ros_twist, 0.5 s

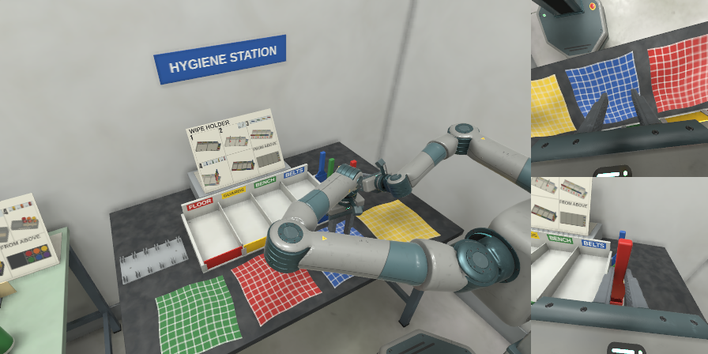R 676 121 175, 90 8 -43, 9 -100 0, 23. L 426 343 152, 0 0 -100, 0 100 0, 52. Base. Camera -190 832 982, 75 -27 -60, -36 -93 -4

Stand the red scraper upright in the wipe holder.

right_twist: {linear: {x: 0.000, y: 0.000, z: -0.022}, angular: {x: 0.00, y: 0.00, z: 0.00}}
right_gripper: {position: 0.000}
left_twist: {linear: {x: 0.000, y: 0.000, z: 0.000}, angular: {x: 0.00, y: 0.00, z: 0.00}}
left_gripper: {position: 0.052}
cmd_vel: {linear: {x: 0.000, y: 0.000}, angular: {z: 0.000}}
